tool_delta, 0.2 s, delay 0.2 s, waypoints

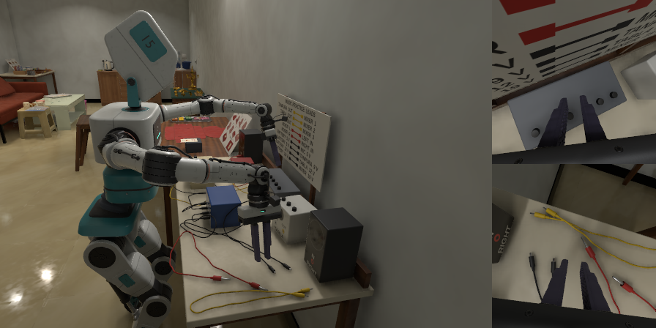R 76 614 788, 10 97 -24, -92 0 -40, 23. L 174 515 1357, 31 93 -22, -4 -21 -98, 23. Base. Camera 696, 1 36 93, 100 -4 0

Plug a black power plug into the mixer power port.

R500501500500500500500 L500502500499499501500 B515500533
